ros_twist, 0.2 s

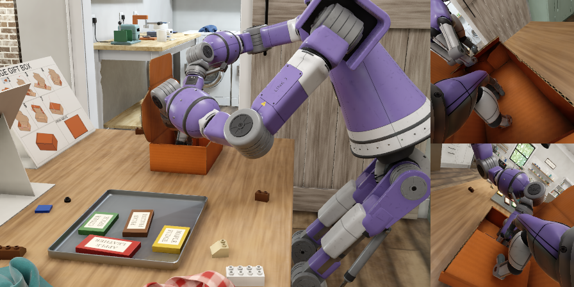R 451 -41 887, 1 8 -100, 8 99 8, 26, tips 16 19 106, 16 76 107, 6 43 74, -10 40 66. L 467 41 799, 0 5 -100, 5 100 5, 48, tips 15 -15 124, 21 -78 125, 4 -78 125, -12 -78 121. Base. Camera 164 1383 1248, 15 -95 -29, -99 -16 1

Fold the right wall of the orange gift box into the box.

right_twist: {linear: {x: -0.006, y: -0.145, z: 0.040}, angular: {x: 0.00, y: 0.00, z: 0.00}}
right_gripper: {position: 0.026}
right_thumb: {thumb_x: 0.000, thumb_y: 0.000, thumb_z: 0.000}
right_index: {index_x: 0.000, index_y: 0.000, index_z: 0.000}
right_middle: {middle_x: 0.000, middle_y: 0.000, middle_z: 0.000}
right_ring: {ring_x: 0.000, ring_y: 0.000, ring_z: 0.000}
left_twist: {linear: {x: 0.000, y: 0.000, z: 0.000}, angular: {x: 0.00, y: 0.00, z: 0.00}}
left_gripper: {position: 0.054}
left_thumb: {thumb_x: 0.000, thumb_y: 0.000, thumb_z: 0.000}
left_index: {index_x: 0.000, index_y: 0.000, index_z: 0.000}
left_middle: {middle_x: 0.007, middle_y: -0.003, middle_z: -0.002}
left_ring: {ring_x: 0.000, ring_y: 0.000, ring_z: 0.000}
cmd_vel: {linear: {x: 0.000, y: 0.000}, angular: {z: 0.00}}
